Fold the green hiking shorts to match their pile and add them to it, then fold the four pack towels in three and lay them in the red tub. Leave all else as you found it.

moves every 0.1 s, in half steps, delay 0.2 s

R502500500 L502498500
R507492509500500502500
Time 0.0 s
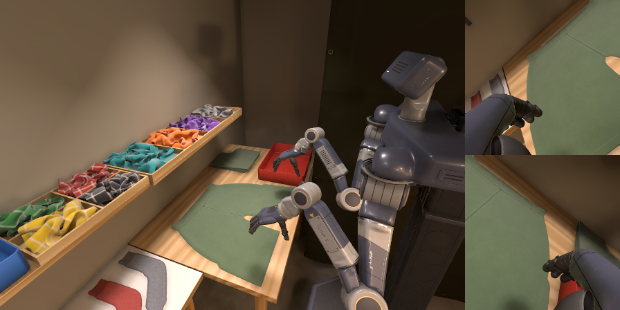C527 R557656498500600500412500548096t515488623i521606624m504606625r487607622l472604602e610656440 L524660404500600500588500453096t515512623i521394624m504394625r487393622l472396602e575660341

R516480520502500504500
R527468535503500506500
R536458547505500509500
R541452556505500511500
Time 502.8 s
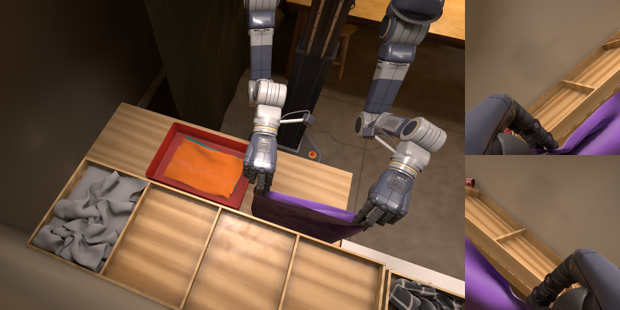C562 R517671314491586450485449415000t515537626i525550626m507552628r490543556l478542551e523697416 L574668293470585456548553570000t515465625i524451625m506452624r490457556l478458551e614698380

hold
hold
hold
hold
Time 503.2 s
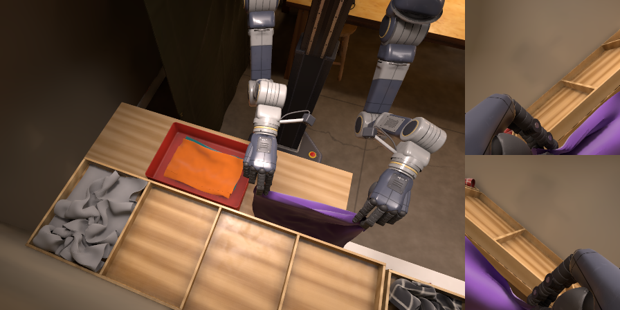C562 R517671315491586450485449415000t515537626i525550626m507552628r490543556l478542551e523697416 L574668293470585456548553570000t515464625i524451625m506452624r490457556l478458551e614698380

hold
hold
hold
hold
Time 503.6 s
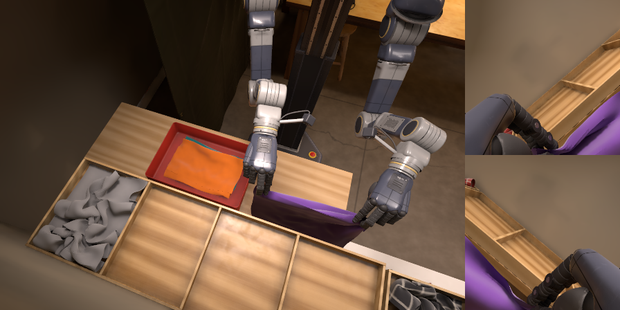C562 R517671315491586450485449415000t515537626i525550626m507552628r490543556l478542551e523697416 L574668293470585456548553570000t515465625i524451625m506452624r490457556l478458551e614698380

hold
hold
hold
hold
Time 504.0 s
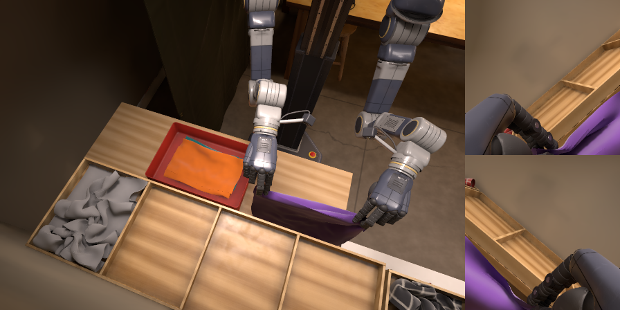C562 R517671315491586450485449415000t515537626i525550626m507552628r490543556l478542551e523697416 L574668293470585456548553570000t515465625i524451625m506452624r490457556l478458551e614698380

hold
hold
hold
hold
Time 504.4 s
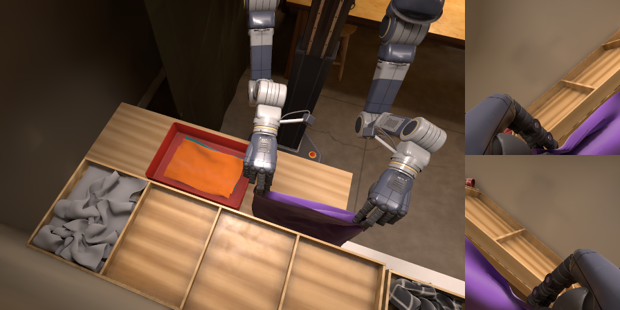C562 R517671315491586450485449415000t515537626i525550626m507552628r490543556l478542551e523697416 L574668293470585456548553570000t515465625i524451625m506452624r490457556l478458551e614698380

hold
hold
hold
hold
